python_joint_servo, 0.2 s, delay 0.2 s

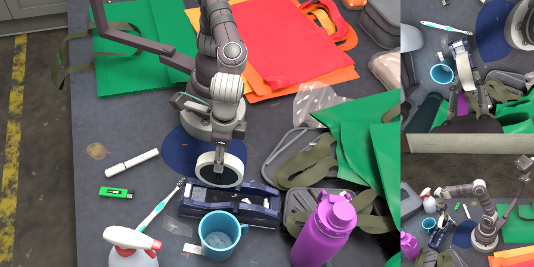R joints -12 18 31 98 23 66 -90, 213 138 185, 0 -1 -100, -94 -35 0, 23. Camera 562 309 777, -51 -32 -80, -53 85 0
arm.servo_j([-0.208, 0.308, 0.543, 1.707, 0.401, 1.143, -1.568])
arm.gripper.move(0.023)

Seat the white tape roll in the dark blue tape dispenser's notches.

arm.servo_j([-0.414, 0.430, 0.521, 1.569, 0.517, 1.138, -1.547])
arm.gripper.move(0.000)
